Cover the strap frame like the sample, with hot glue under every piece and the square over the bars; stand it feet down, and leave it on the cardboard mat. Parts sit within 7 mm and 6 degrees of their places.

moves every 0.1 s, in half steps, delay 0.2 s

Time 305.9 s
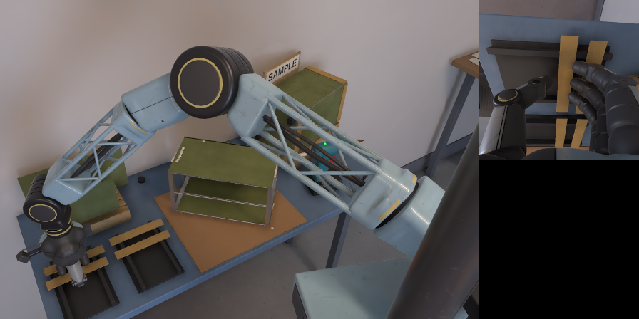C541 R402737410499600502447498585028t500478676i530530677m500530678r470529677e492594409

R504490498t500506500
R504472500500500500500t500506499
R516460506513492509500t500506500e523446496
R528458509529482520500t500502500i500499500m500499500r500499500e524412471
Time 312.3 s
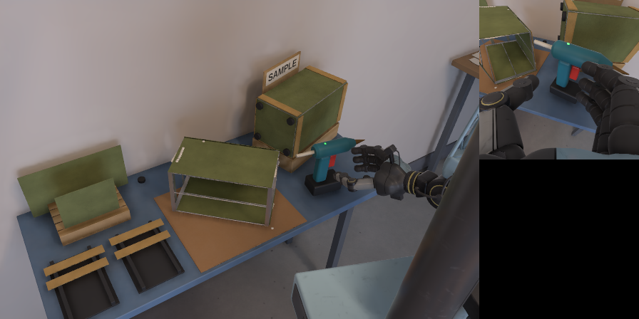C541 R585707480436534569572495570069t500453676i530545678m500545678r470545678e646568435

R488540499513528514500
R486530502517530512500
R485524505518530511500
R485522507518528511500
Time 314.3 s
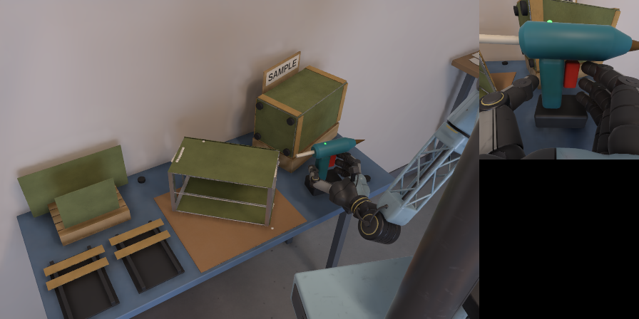C541 R573722501466509594594500534069t500453676i530545678m500545678r470545678e650615452

Rt500505500i500495500m500495500r500495500
hold
Rt500505500i500495500m500495500r500495500
Rt500505500i500495500m500495500r500495500
Rt500501500i500495500m500495500r500495500
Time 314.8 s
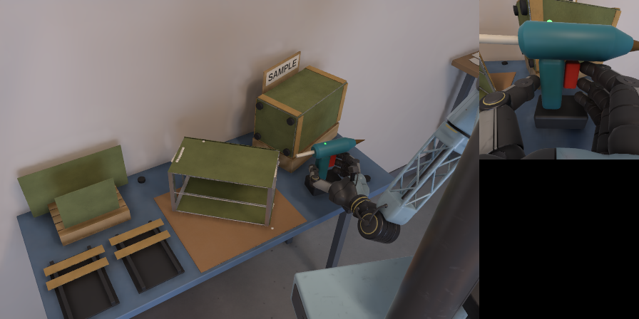C541 R573722501466509594594500534062t500456676i530541678m500541678r470541678e650615452

Ri500500499m500500499r500494500
Rm500501500r500494500
Rr500494500
Rr500494500
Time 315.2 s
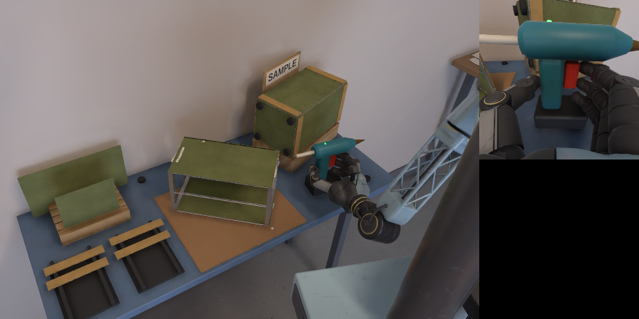C541 R573723501466509594594500534060t500457676i530540678m500540678r470535678e650615452

Rr500494500
Ri500500501r500494500
Rr500494500
Rr500494500
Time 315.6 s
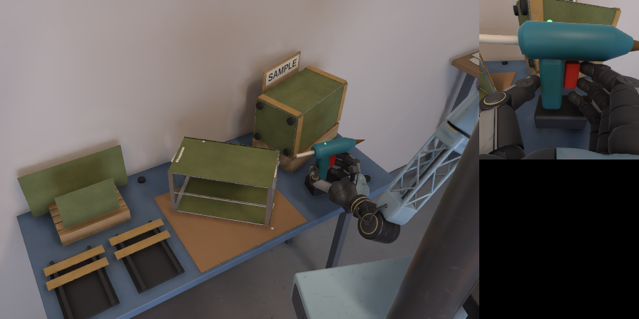C541 R573723501466509594594500534061t500457676i530541678m500541678r470527678e650615452

Rr500494500
Rr500494500
Rr500494500
Rr500494500
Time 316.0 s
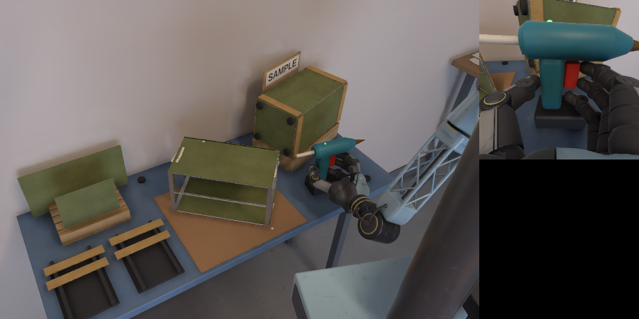C541 R573722501466509594594500534061t500457676i530541679m500541678r470521678e650615452

Rr500494500
Rr500494500
Rt500504499i500498499m500498499r500498498
Rt500508499i500496499m500496499r500497498
Rt500511498i500494499m500495499r500496497
Rr500495498
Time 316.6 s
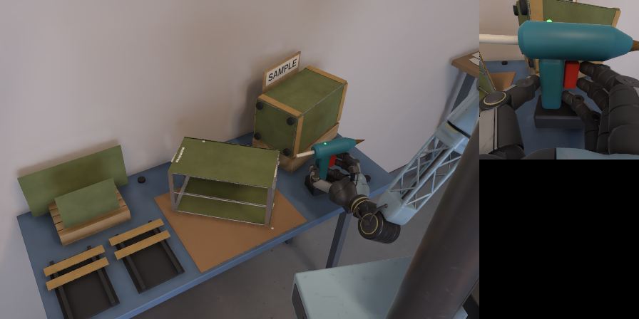C541 R573723501466509594594500534059t500458676i530539678m500540678r470515678e650615452

Rt500510498m500495499r500494498
Rt500510498m500495500
hold
R500498500
R500486500
R500472500500498500500
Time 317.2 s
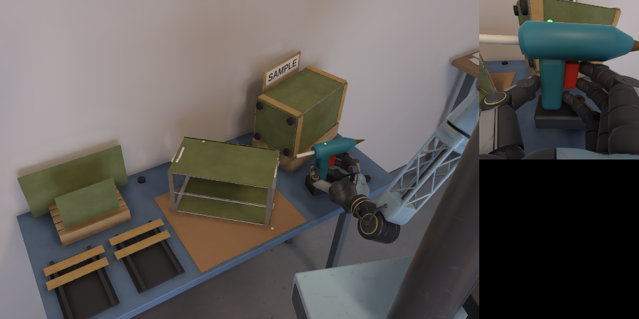C541 R573722501466509594594500534056t500459676i530538678m500538678r470516678e650615452

R504464494507480501500e470446502
R508460488514458502500e453430508
R509460481512446503500e472436495
R512460468510444502500e495444485
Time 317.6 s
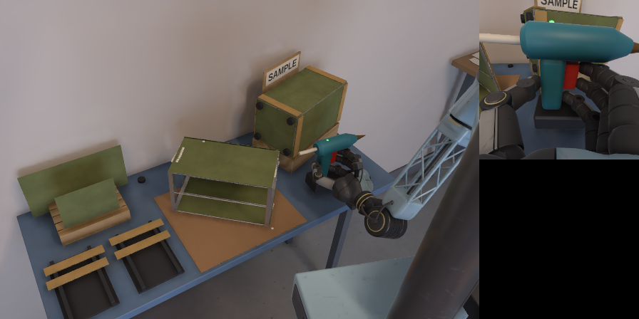C541 R574716499452504588588499548056t500459676i530538678m500538678r470515678e645605453

R514456452504442500500
R510446439499440498500
R505434429490438498500e500410461
R499424426481440497500e496398451
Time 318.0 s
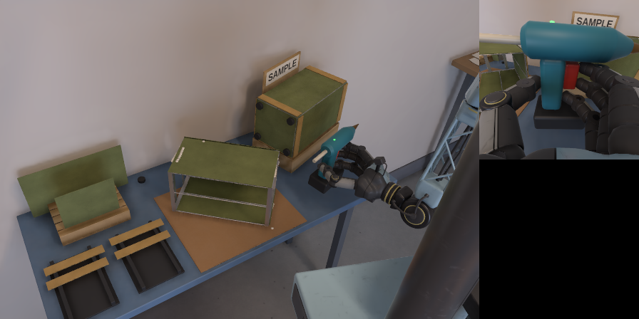C541 R575708491424501565565497576056t500459676i530538678m500538678r470515678e645595450

R487416433473446494500e489386441
R470410443464452492500e480386437
R452406458457458493500e450392448
R435408477453466493500
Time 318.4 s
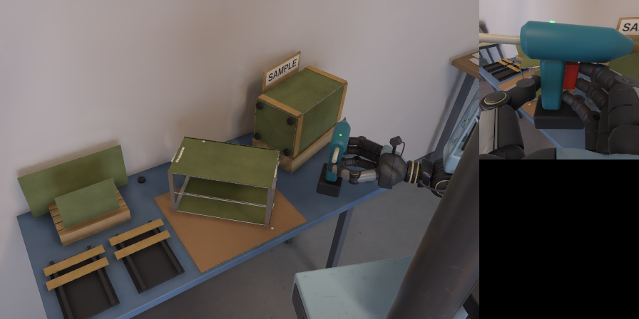C541 R573693476405511529530510595056t500459675i530538678m500538678r470515678e643574440

R414412495448472493500
R400418506445478494500
R390426514446486496500
R383438518448492497500
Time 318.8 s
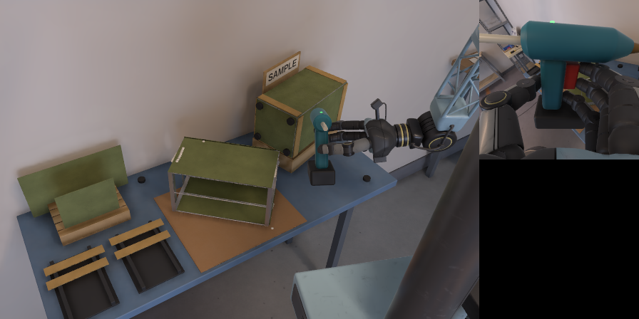C541 R555672472402522497509549587055t500460675i530538678m500538678r470516678e623549430

R379448519450494501500
R376460517451498503500t500508499i500495499r500492497
R373468516452500502500e436508518
R372476512454502501500e437512520
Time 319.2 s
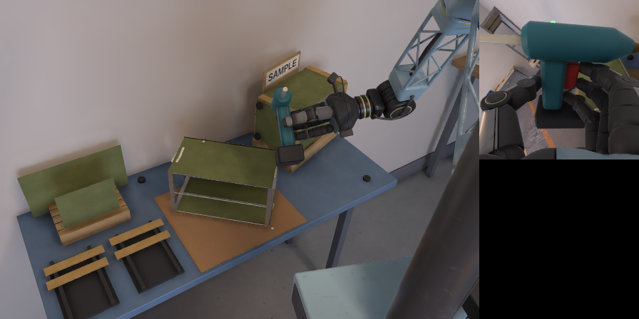C541 R529661475403520484505578563055t500460675i530539678m500538678r470517679e608546431

R369484506457504502500e443518524
R371492501458508504500e446524527
R372502494459510506500e447530528
R371510486460510505500
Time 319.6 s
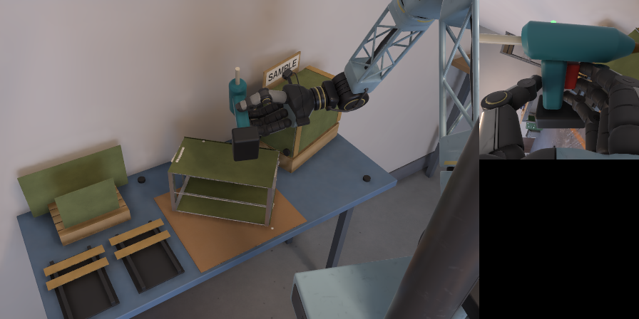C541 R500657477403513480505594534054t500461676i530539678m500538678r470517679e594550436

R377516481462512504500
R391522477465514505500
R410526475469516505500
R435530477476516504500
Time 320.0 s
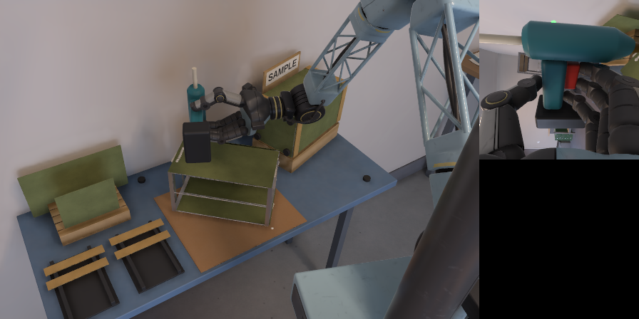C541 R474661473401504484503600506054t500461676i530539678m500538678r470517679e583558442

R459526483481514502500
R483514492m500495499r500490497
R499502498
hold
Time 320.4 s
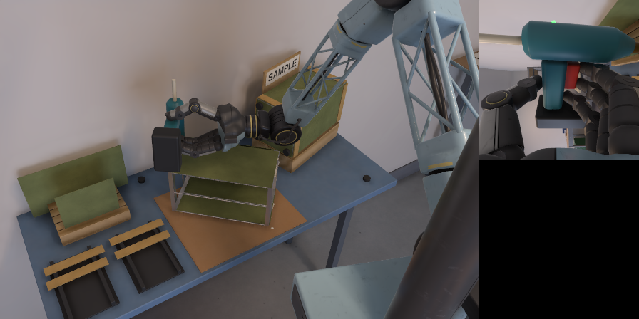C541 R463666469400501492502600492054t500461676i530539678m500538678r470517679e580563446

R503498501498502501500
hold
hold
R505506502t500509498i500493499m500493498r500488495
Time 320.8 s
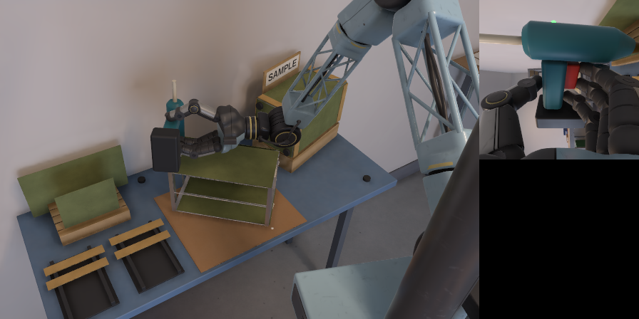C541 R463666470400501493501600491054t500461676i530539678m500538678r470517679e580563446

R510514507t500518495i500488498m500489497r500484493
R512510526t500524493i500485497m500486496r500481492e500514509
R511502543m500487497e499512507
R510496551t500524493i500486497m500487497r500477491
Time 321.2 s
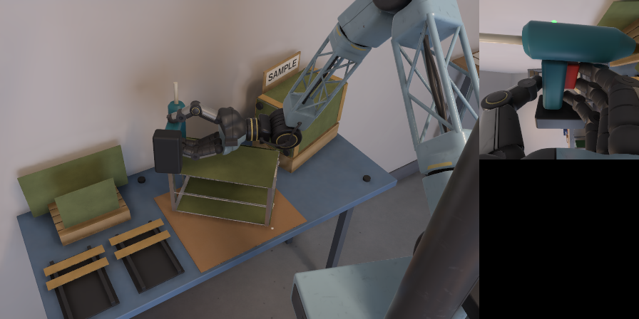C541 R465668472400501494501600491049t500463675i530536678m500536677r470517679e580565448

R510498552i500488498m500489498
R512496552
R511498548r500476490
R505498531
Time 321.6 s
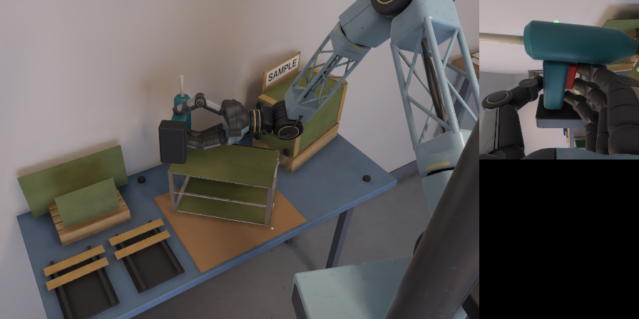C541 R467668482400501493501600491046t500464675i530534677m500533677r470518679e580567449

hold
hold
R501496497
hold
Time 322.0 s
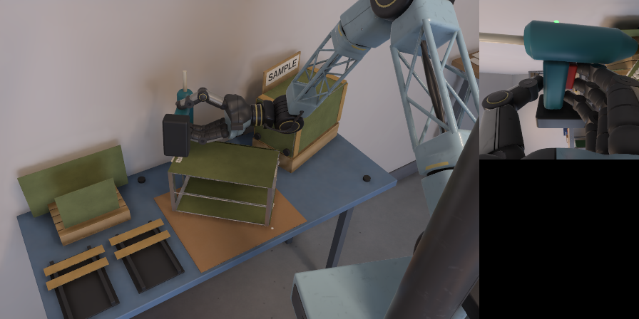C541 R467668487400501493501600491046t500464675i530534677m500533677r470518679e581569450

hold
R500494500t500518495i500492498m500493498r500482493
R500490500t500515497i500494499m500495499r500483494
R502478499t500512498i500495500m500496499r500485495
R508468499502500499500t500510498i500495499m500496499
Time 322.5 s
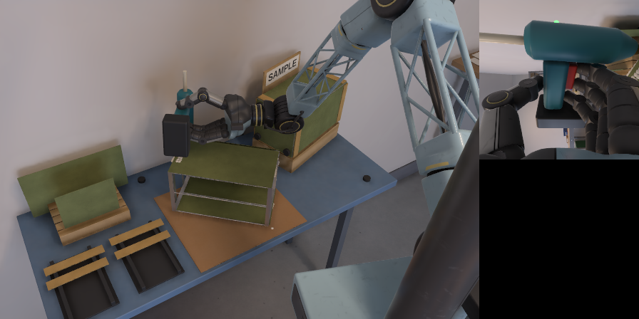C541 R467668487400501493501600491046t500464675i530534677m500533677r470518679e581569450

R535464495517502494500t500509498i500495499r500486495
R568466496532504488500m500495499r500485495
R604470497542506486500t500508498r500486495e534426445
R626476502544506485500t500508499r500485495e542430443
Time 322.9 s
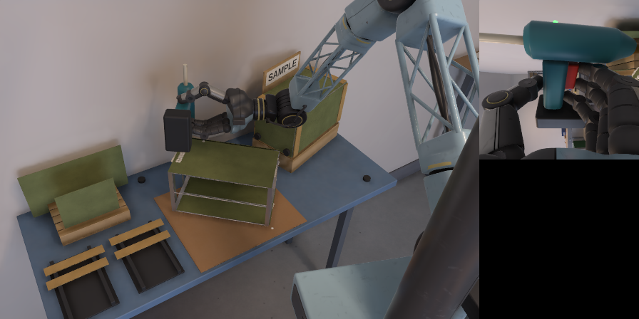C541 R472662487400504495504600500051t500462676i530537678m500536678r470518679e585559444

R646484508548506485500i500494499m500495499e553440447
R662490513553508485500e559452451
R669500514555510486500i500495499r500487495
R668510518556512488500
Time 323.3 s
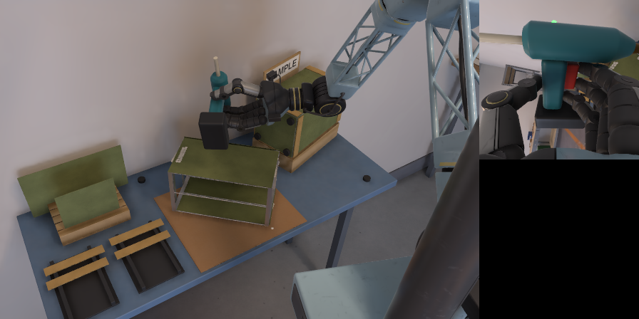C541 R496658488401515503515594529053t500461676i530537678m500537678r470516679e593548434

R666526522556518488500
R660542524556522488500
R641554522553528487500t500509498e560530517
R625566520551532486500e543544533
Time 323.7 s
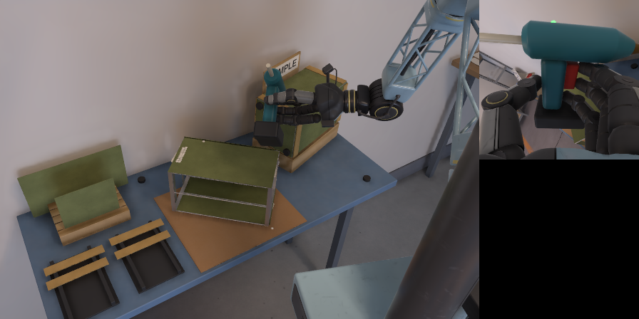C541 R532661492404520521529573562053t500460676i530537678m500537678r470516679e607543428

R605576518546538486500e538558544
R584588517539542485500
R569594513535544484500t500510498m500496499r500489496
R547592507529544482500
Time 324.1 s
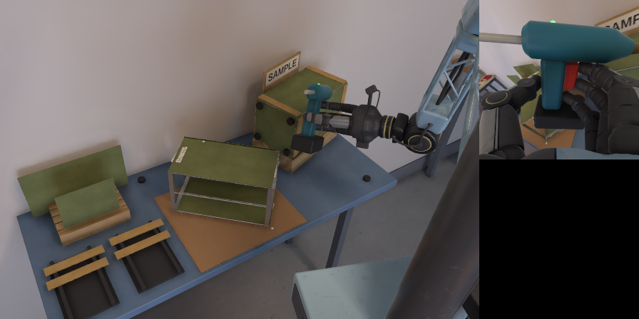C541 R560675498415516549551541575054t500460676i530537678m500537678r470515678e618551434

R528590505523544483500
R514588502519542483500
R506588499516542482500
R499582498512540483500
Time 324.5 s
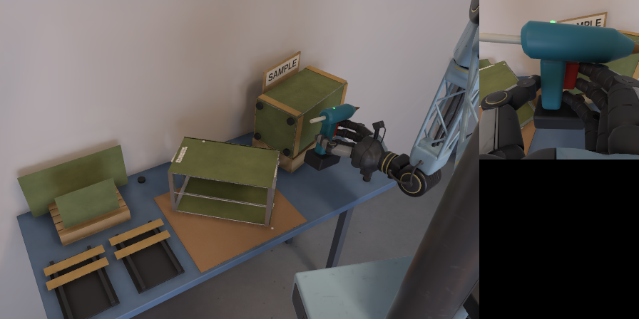C541 R572694501437511577577517561054t500459676i530537678m500537678r470515678e625571446

R492572497509532487500
R492560497505520491500
R495550498e506566517
R497540499e523552507
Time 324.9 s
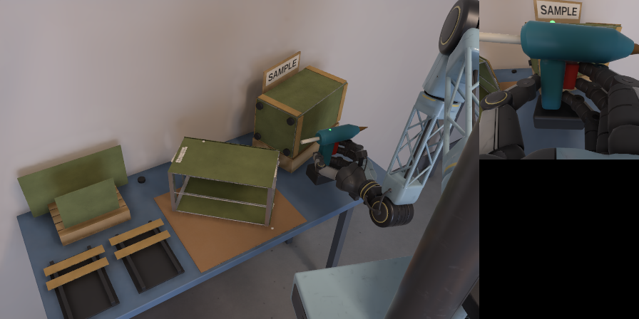C541 R574711501461509592592502539055t500459676i530537678m500537678r470514678e622593458

R499530498e529540502
R499522498500500500500t500506499i500497500m500498500r500495498e521528502
R502512499t500501500i500499500m500499500r500499500e509518500
R503506501t500500499i500501500m500501500r500501500e504504500
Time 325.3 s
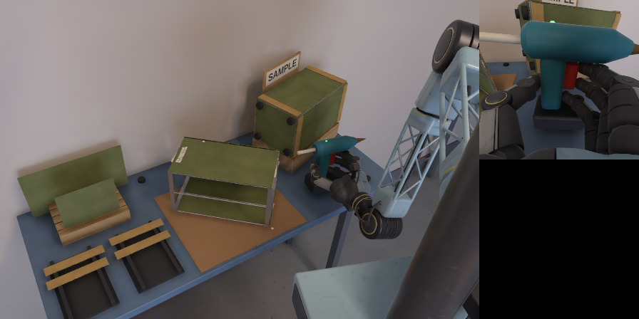C541 R573721501465509593594500535055t500459676i530537678m500537678r470514678e625605461

Rt500501500i500501500
Rt500501500i500501500m500501500r500502500
Rt500501500i500501500r500502500
Rt500497500i500505500m500504500r500505500
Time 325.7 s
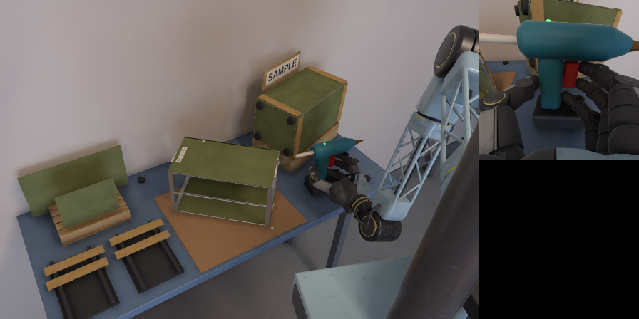C541 R573723501465509593594500535060t500456676i530539678m500539678r470515678e626607461

Rt500493500i500508500m500509500r500511500
R500502500t500489500i500510500m500511500r500516500
R502504499t500493500i500506500m500507500r500517500
R503504497t500497500i500502500m500502500r500515500
R505502491t500501500i500499500m500499500r500513500e522506495
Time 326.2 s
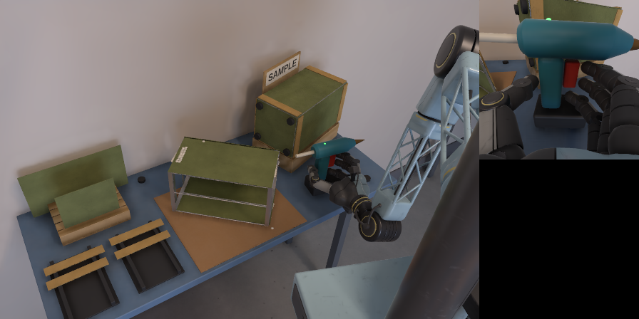C541 R573723501465509593594500535073t500451676i530546678m500546678r470525678e626607461

R508502479t500503500i500498500m500498500r500511500e545514488
R515500460m500498500e556522483
R521496440t500503500e574526475
R525492423e570524475
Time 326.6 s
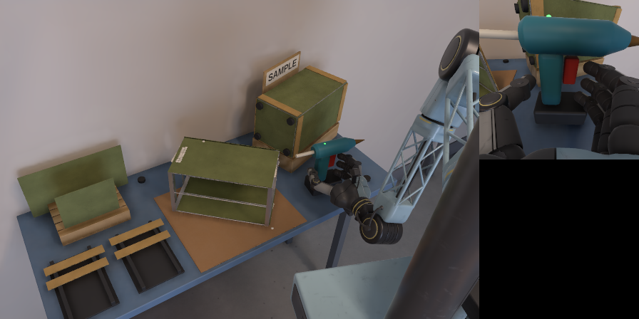C541 R575724498465509593594500535076t500449676i530547678m500548678r470544679e634611459

R523486428496496502500t500502500i500497500m500497500r500496500e553502476
R505474454486488502500t500505500i500494500m500494500r500493500e535446471
R492464477477480502500t500508500i500491500m500491500r500490500e513398466
R490460487473476503500t500511500i500489500m500489500r500489500e492372464
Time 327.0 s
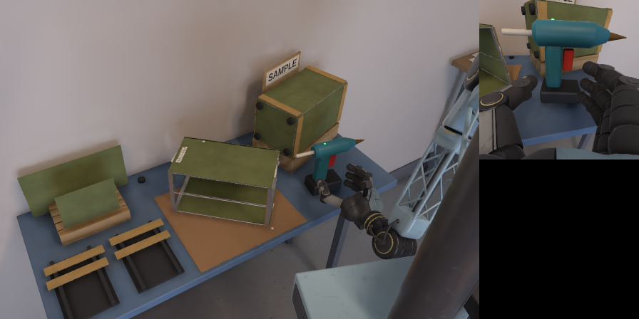C541 R579722483464512592593501536072t500451676i530546678m500546678r470544679e646609453

R486460489470476502500t500512500i500488500m500488500r500494500e477368460
R476456485473476499500t500512500i500494500m500495500r500494500
R468450482475476498500t500506500i500495500m500495500r500495500
R463450482477476497500t500502499i500499499m500499500r500498499
